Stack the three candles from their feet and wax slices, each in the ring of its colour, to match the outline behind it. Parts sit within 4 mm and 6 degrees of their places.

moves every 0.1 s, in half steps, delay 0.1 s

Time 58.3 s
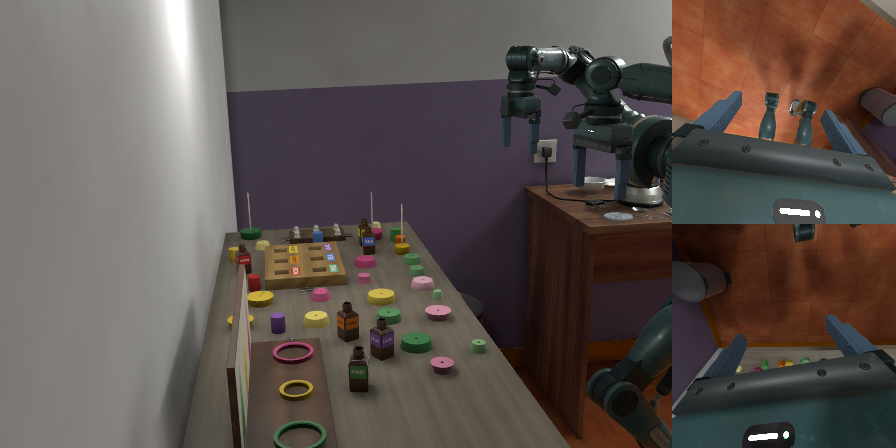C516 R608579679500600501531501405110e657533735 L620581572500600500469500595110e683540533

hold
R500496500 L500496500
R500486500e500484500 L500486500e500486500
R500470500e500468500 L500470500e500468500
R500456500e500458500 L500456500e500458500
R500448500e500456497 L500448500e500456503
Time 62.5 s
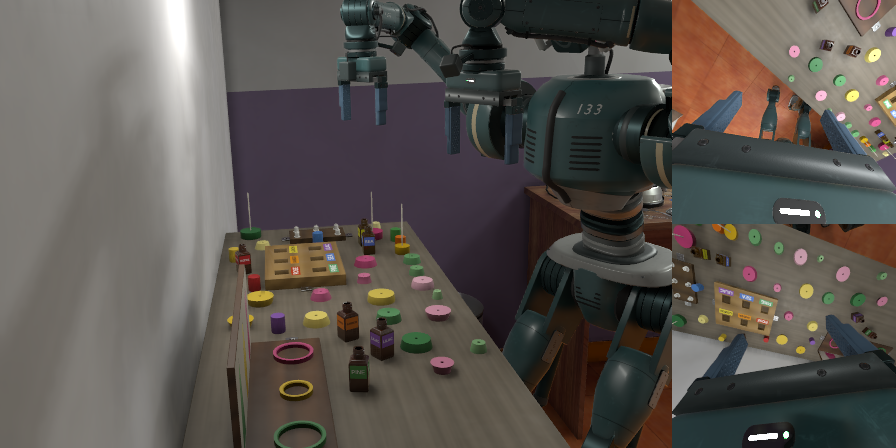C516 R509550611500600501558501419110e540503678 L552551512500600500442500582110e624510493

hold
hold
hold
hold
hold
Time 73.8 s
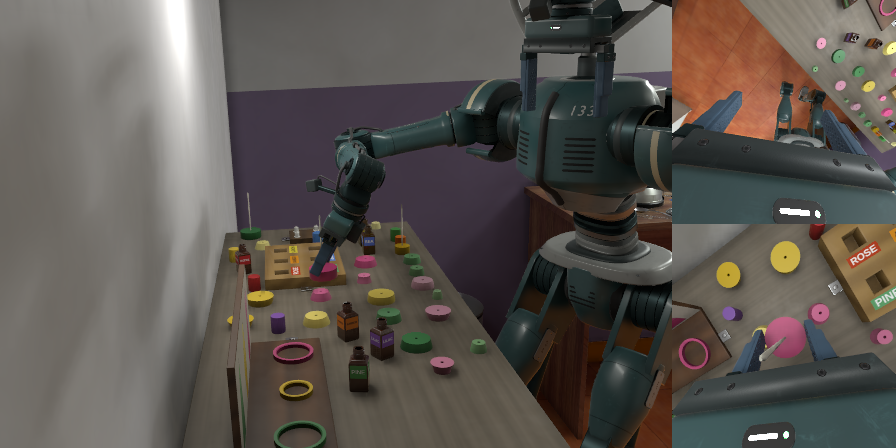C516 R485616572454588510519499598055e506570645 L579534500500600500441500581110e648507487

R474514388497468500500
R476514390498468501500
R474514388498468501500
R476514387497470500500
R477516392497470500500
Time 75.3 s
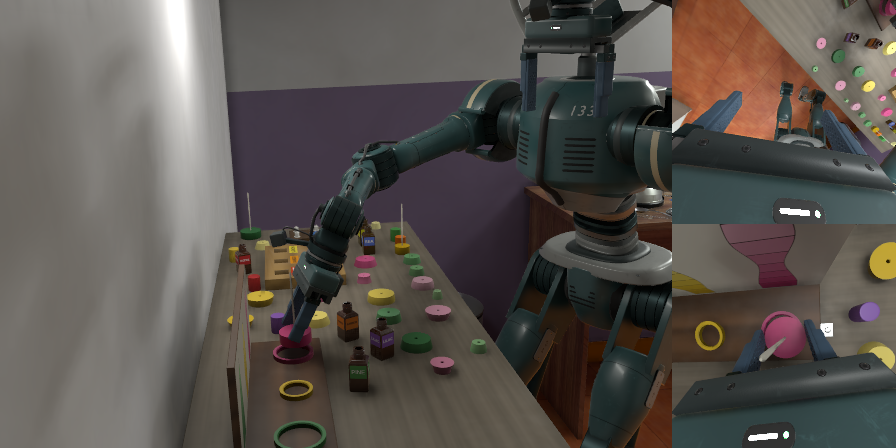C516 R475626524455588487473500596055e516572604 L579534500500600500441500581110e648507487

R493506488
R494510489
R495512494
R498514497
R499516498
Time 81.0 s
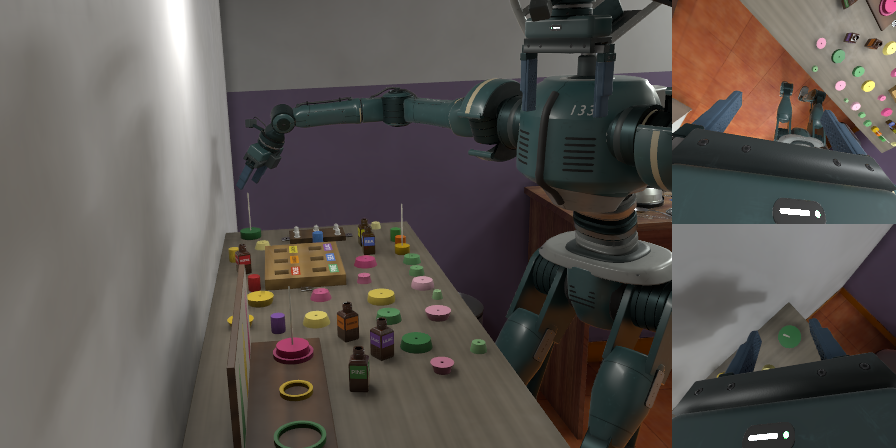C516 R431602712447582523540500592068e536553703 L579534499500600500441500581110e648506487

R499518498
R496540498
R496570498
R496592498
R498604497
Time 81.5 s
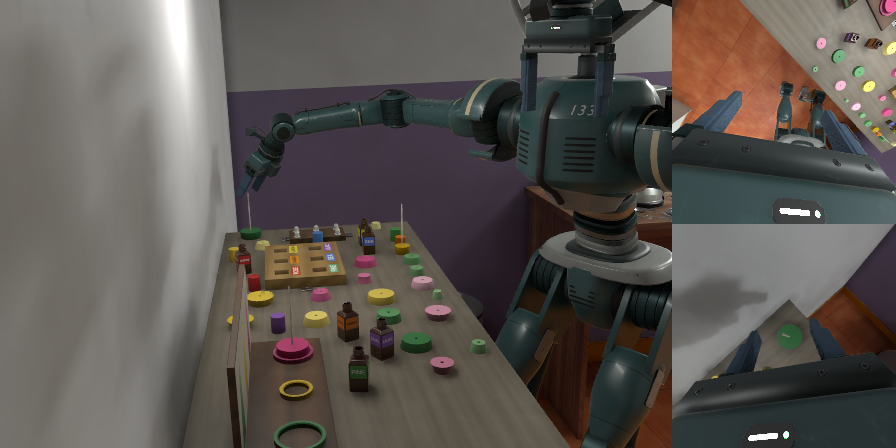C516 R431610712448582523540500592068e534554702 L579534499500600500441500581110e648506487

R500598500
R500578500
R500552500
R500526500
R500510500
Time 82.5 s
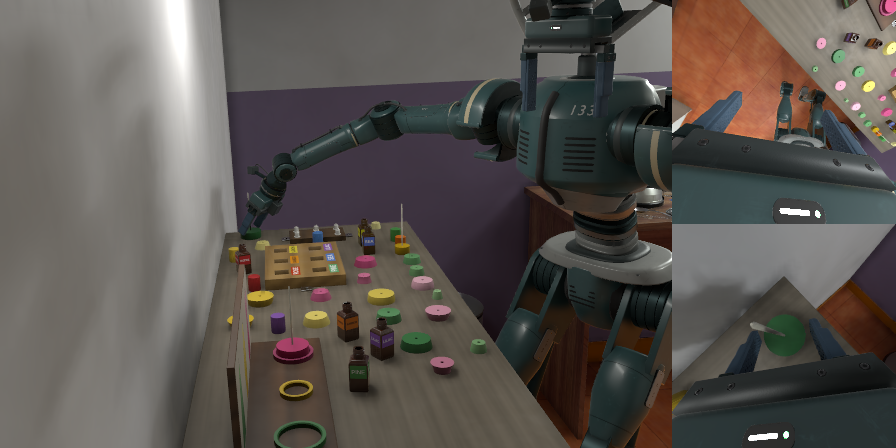C516 R431635711447582523540500592064e529560697 L579534499500600500441500581110e648506487

hold
hold
hold
R500482500
R502462496
R508448478499498498500
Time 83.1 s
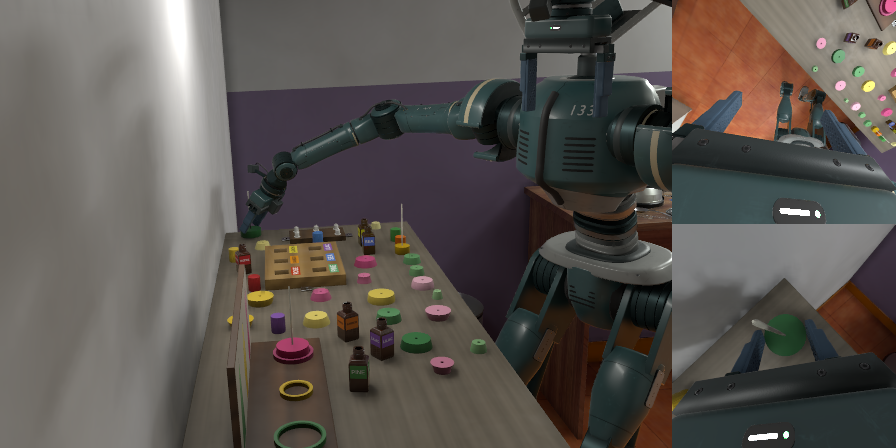C516 R431632711447582523540500592057e530560698 L579534499500600500441500581110e648506487

R519446455499494498500
R528458428500492500500
R536476406500490500500
R539486394500488500500
R542490394500486500500
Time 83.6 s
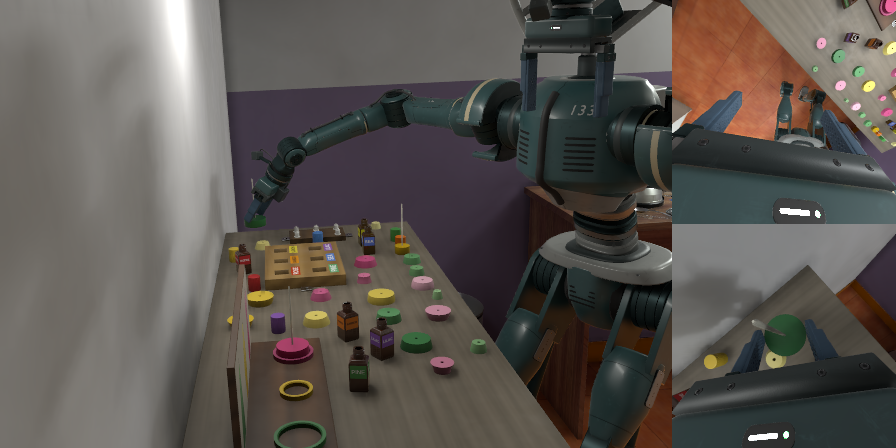C516 R437621694446582519534500594057e536554703 L579534499500600500441500581110e648506487

R542492394500486500500
R542492394499488498500
R542492394500488497500
R541492395502488499500
R542492394500486500500
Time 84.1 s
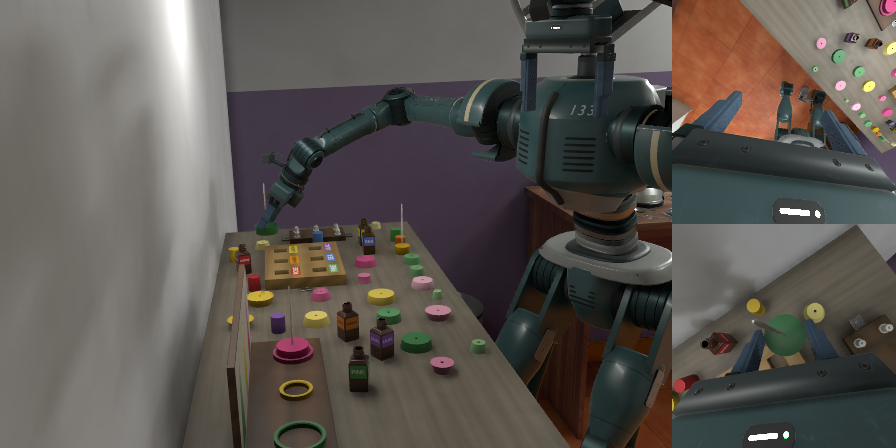C516 R449619666444582513522500597057e537553704 L579534499500600500441500581110e648506487

R542492394499486498500
R541492395499488498500
R539490394500488500500
R541490395500486500500
R542490394500486500500e461520462
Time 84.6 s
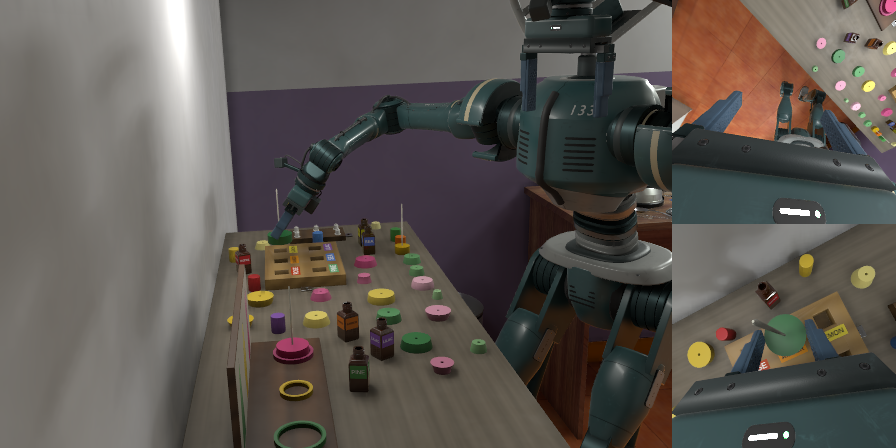C516 R460616637443582506511500599057e530557699 L579534499500600500441500581110e648506487

R542490394500488500500
R539490394500488500500
R542492394499488498500
R541490395500486500500
R543490396500486500500
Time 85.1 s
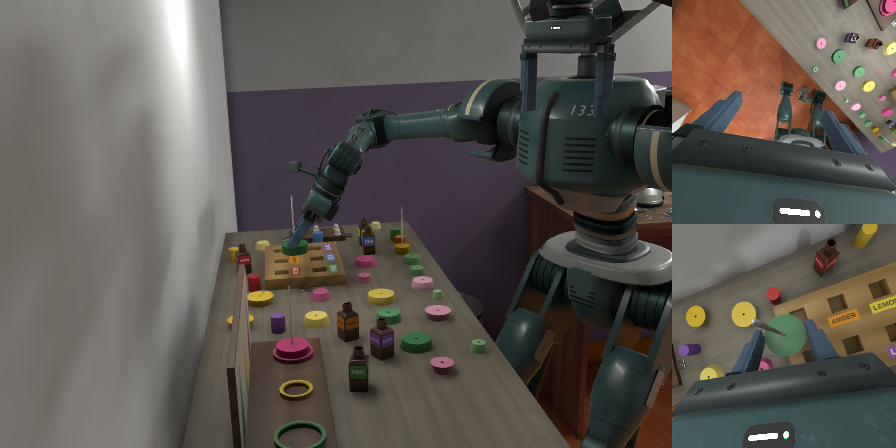C516 R471613609443582499499500600057e519564685 L579534499500600500441500581110e648506487

R542490394500488500500
R542490394500488500500e464514411
R541490395500486500500
R541490395500486500500
R542492394499488498500
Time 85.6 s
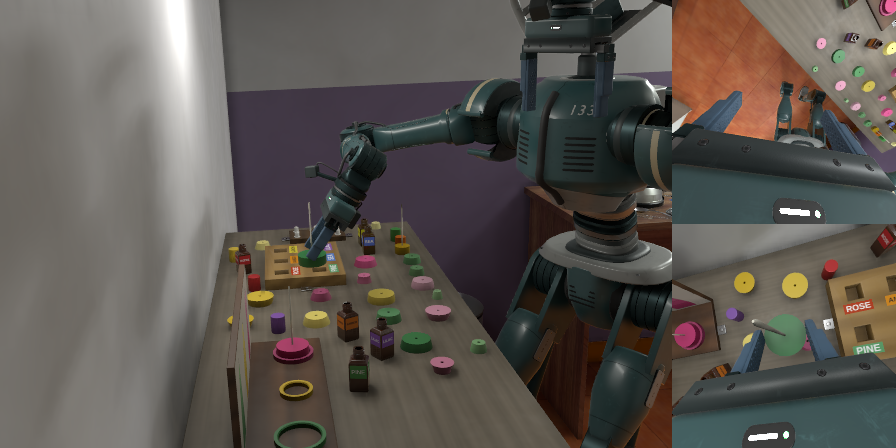C516 R482610581443582493487500599057e509569663 L579534499500600500441500581110e648506487

R544490393499488498500
R543490396500486500500
R543490399498486501500
R539490404498488501500
R531492426500492500500
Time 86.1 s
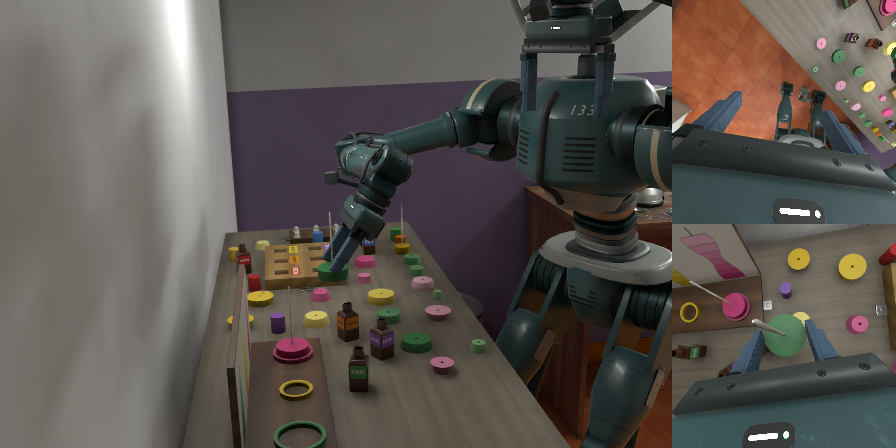C516 R494608553444582486476500597057e507572636 L579534499500600500441500581110e648506487

R519494453500494500500
R509498475
hold
R500500500
hold
hold
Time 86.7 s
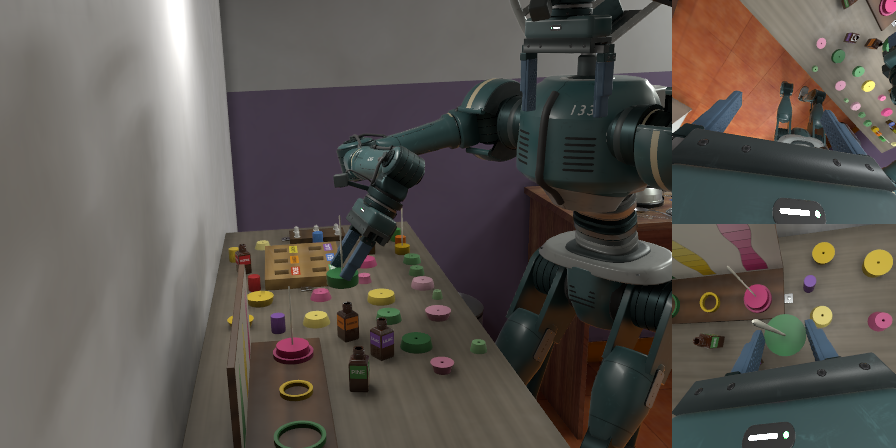C516 R497607544445582484472500596057e508571625 L579534499500600500441500581110e648506487

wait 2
B500503498
B502506496
B503509494
B504512492
B505515489
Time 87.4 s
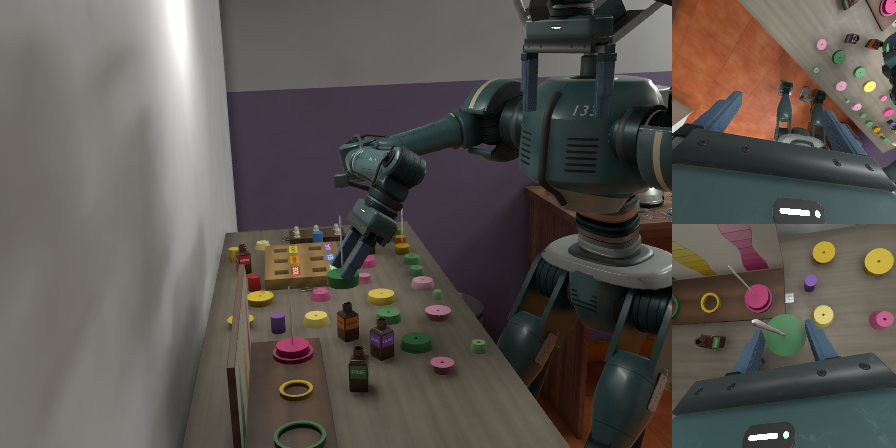C516 R497607543445582485473500596057e509571624 L579534497500600500442500582110e648506485

B506518487
B507521486
B508524484
B508526482
B509528480
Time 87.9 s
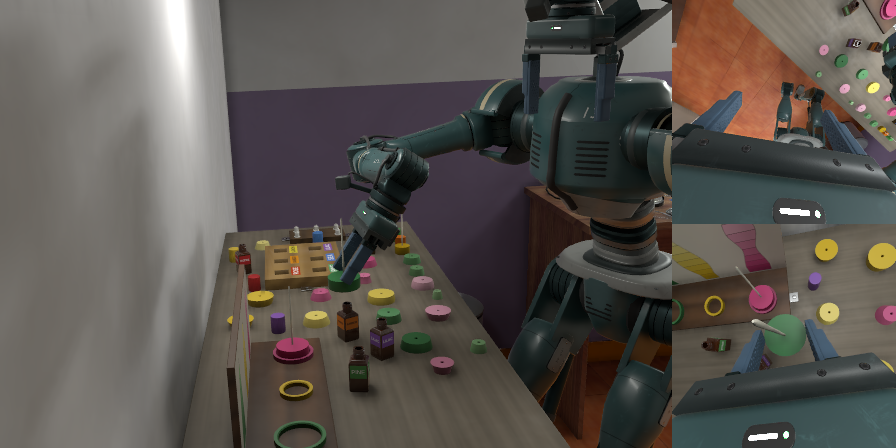C516 R498607539444582487478500598057e513571620 L577534489500600500447500585110e645506474

B510530479
B511532478
B512534477
B512535476
B512536475
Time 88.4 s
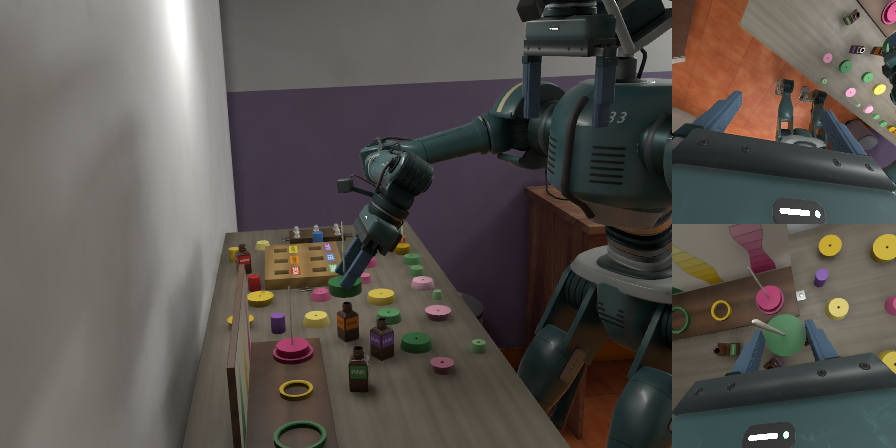C516 R498607532443582492487500599057e520571612 L573534476500600500454500589110e640506456

B513538474
B513539473
B514539472
B514539472
B514540472
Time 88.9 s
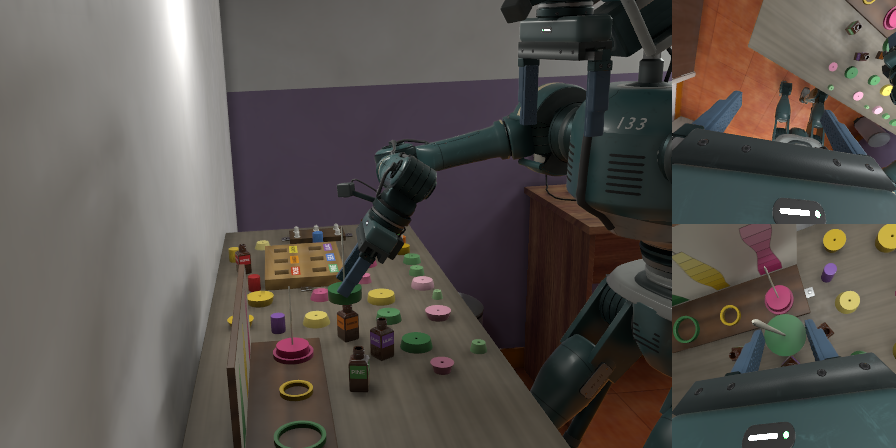C516 R498607525443582498496500600057e527571602 L566534461500600500463500593110e631506435

B513540473
B513539473
B513539473
B513538473
B513537475
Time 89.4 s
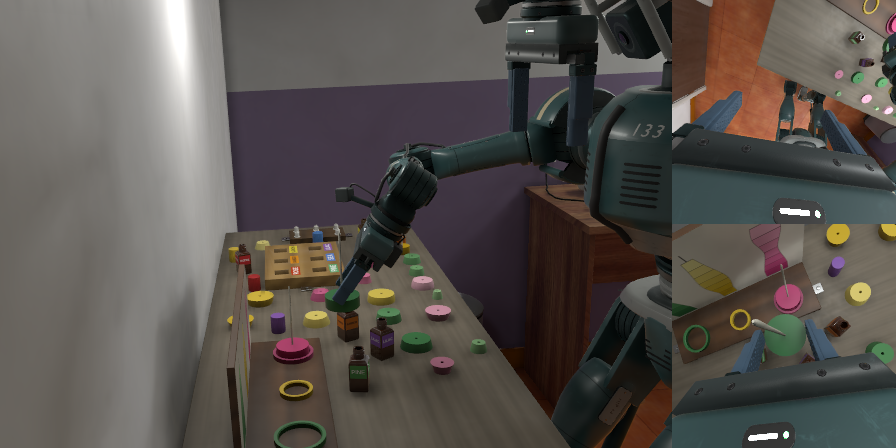C516 R496607517443582504507500600057e534571590 L558534447500600500473500596110e620506414

B512536476
B512534476
B511532477
B510530479
B509529480
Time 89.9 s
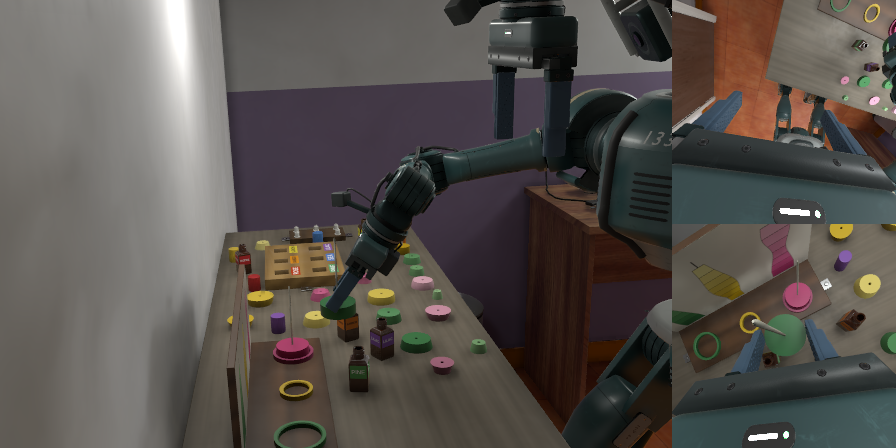C516 R495607510443582509516500599057e539571580 L550534435500600500481500598110e608506396

B509527482
B508525483
B507521485
B506518487
B505516490
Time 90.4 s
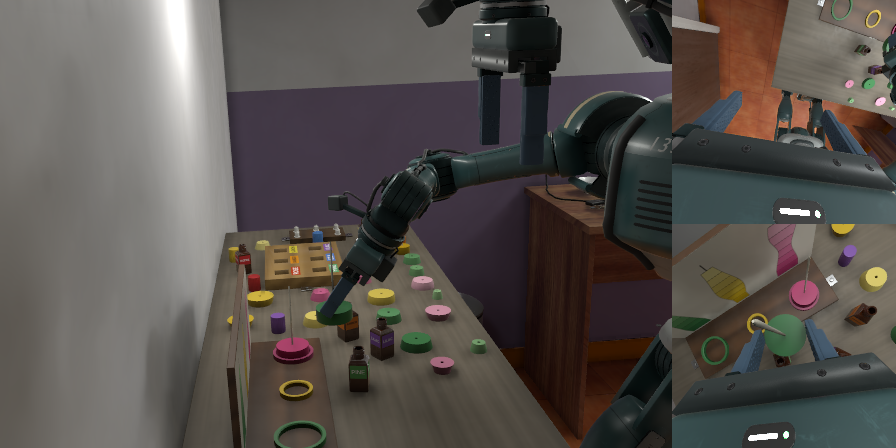C516 R493607505444582513522500598057e542571572 L544534426500600500488500599110e599506383

B505513491
B504510493
B502507495
hold
hold
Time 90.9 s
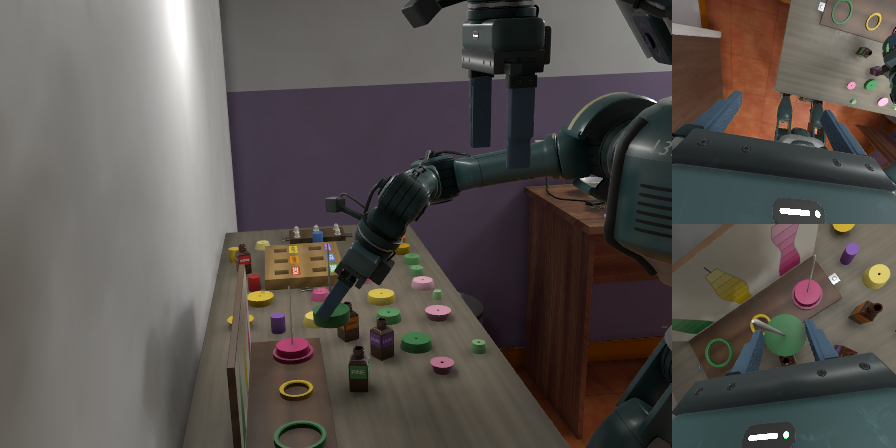C516 R492607503444582514525500597057e543571568 L540534423500600500490500600110e594506378

hold
hold
hold
R499504486500498500500
R496510468500496500500
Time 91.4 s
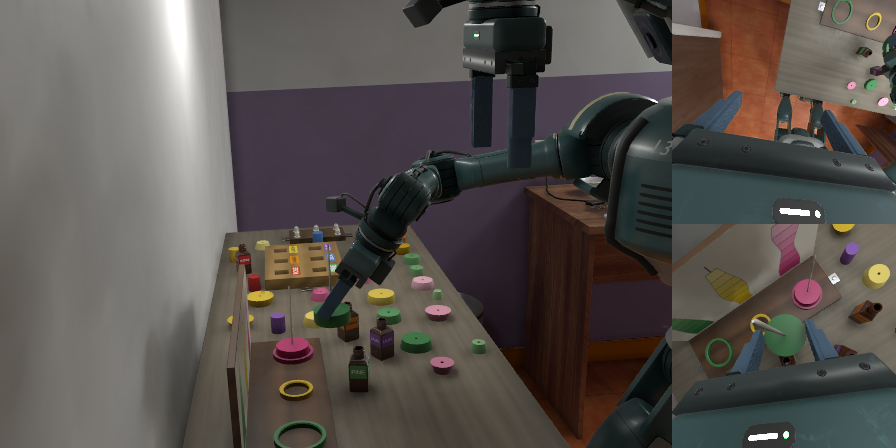C516 R492607503444582514524500597057e543571568 L541534423500600500490500600110e594506378

R492518441500494500500
R487524421500490500500
R486528407500488500500
R485528403500488500500
R487528401498488501500
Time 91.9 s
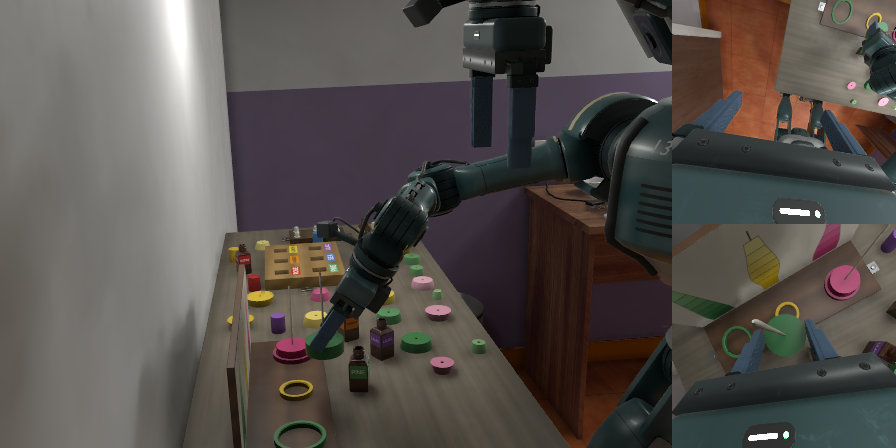C516 R489613484444582510517500599057e540573554 L541534423500600500490500600110e594506378

R487530401498488501500
R486534407498488501500
R489536417498490501500
R493534445500492500500
R496528475
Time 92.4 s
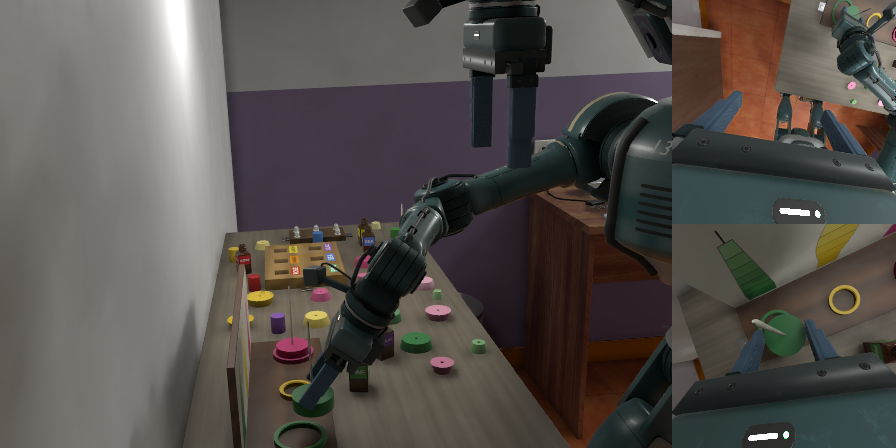C516 R486621460443582504507500600057e541576531 L541534423500600500490500600110e594506378

R497518492
R500510497498500501500
hold
hold
hold
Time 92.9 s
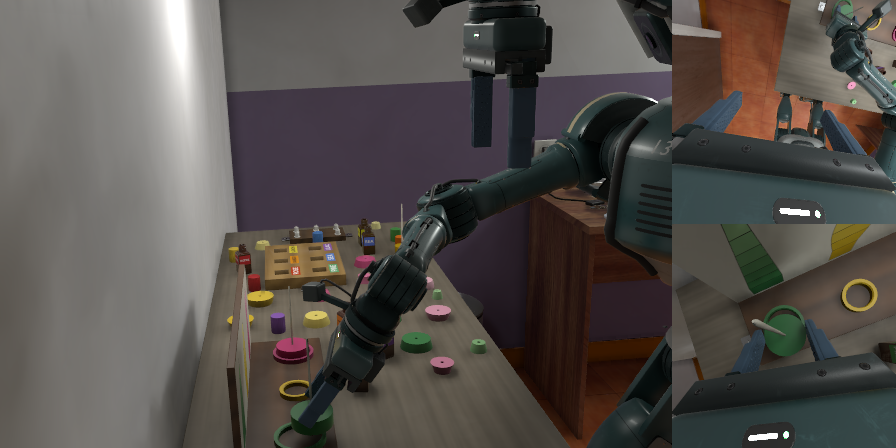C516 R486625458443582503506500600057e542577528 L541534423500600500490500600110e594506378

hold
R487504500
R476508498
R478514497
R485518497
R492518499
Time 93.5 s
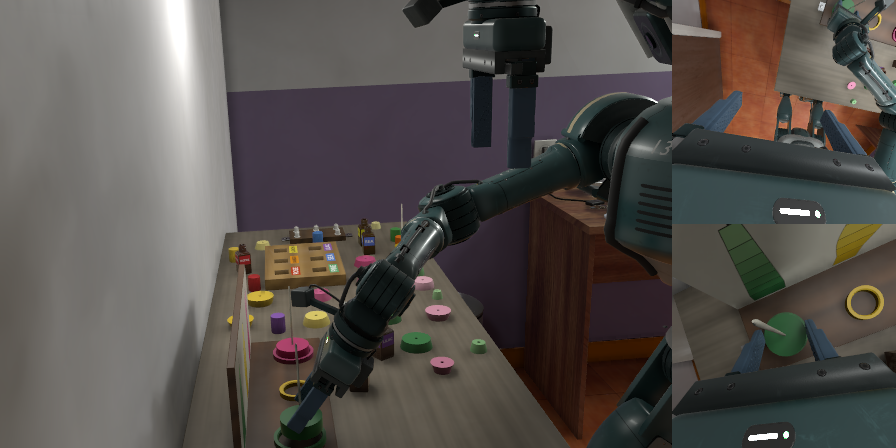C516 R482627458443582504506500600057e543577526 L541534423500600500490500600110e594506378

R497516500
R500514500
R500514500
hold
R498512501500500500510
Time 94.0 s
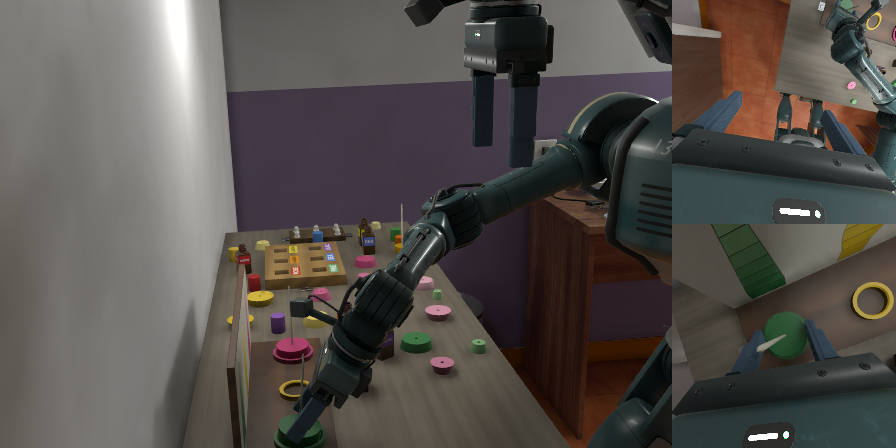C516 R481630457442582503506500600057e544579524 L541533423500600500490500600110e594506378

R498512501502500499509
hold
hold
hold
hold
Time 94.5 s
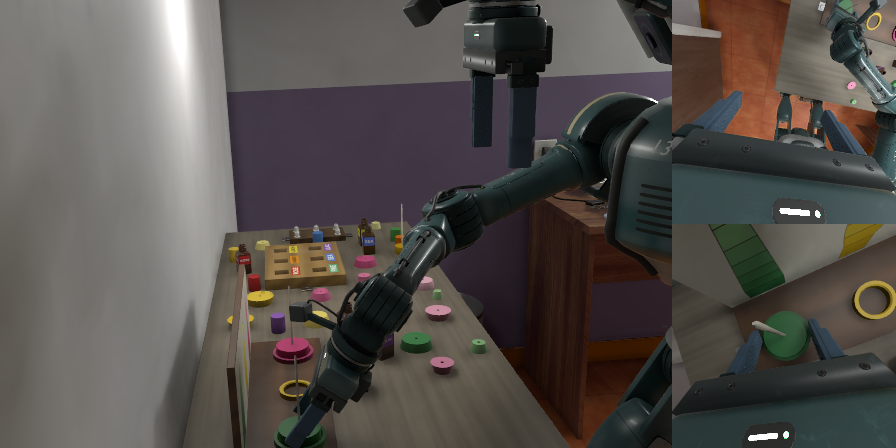C516 R481632458443582504506499600066e544579524 L541534423500600500490500600110e594506378

R507484499
R518464501
R533442513498502501500
R541432534499506498500
R539444566500510497500
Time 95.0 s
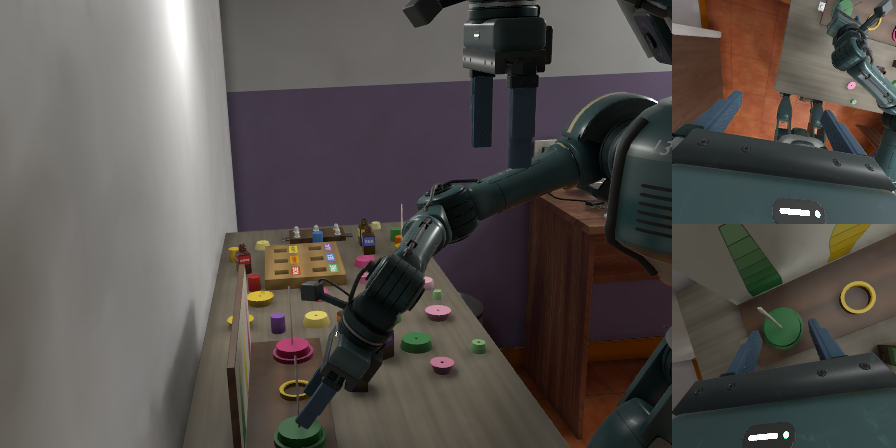C516 R486623459442582504507500600066e542577528 L541534423500600500490500600110e594506378

R532464594500514497500
R527480610500516497500
R524488616500516497482e501496600
R524490616500518497500
R523488618500518497500
